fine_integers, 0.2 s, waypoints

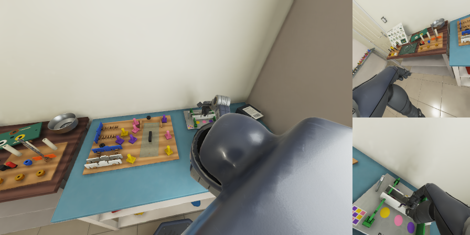R 327 -696 69, 7 -3 -100, 70 -71 7, 0, tips 15 40 124, 23 55 126, 6 55 125, -10 43 56, -22 42 51. L 355 394 344, 0 0 -100, -100 0 0, 96, tips 15 12 123, 21 -106 124, 4 -106 125, -13 -107 122, -28 -104 102. Base. Head -52 44. Camera 82 -65 662, 44 -57 -70, -79 -62 0
32692,-69555,6913,28556,11680,813,0,1507,4008,12430,2326,5475,12566,641,5510,12493,-1046,4272,5604,-2218,4222,5090,35450,39375,34354,22185,-22211,-24,9600,1505,1206,12306,2108,-10569,12422,399,-10622,12529,-1252,-10688,12155,-2812,-10438,10221,0,0,0,-9057,7688

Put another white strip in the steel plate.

32699,-69598,6740,28556,11674,818,0,1789,5713,11748,2123,4461,12164,573,4751,12110,-1066,4296,5601,-2180,4226,5085,35449,39364,34356,22190,-22216,-7,9600,1505,1206,12306,2108,-10569,12422,400,-10622,12529,-1252,-10688,12155,-2812,-10438,10221,-13,6,-1,-9053,7687
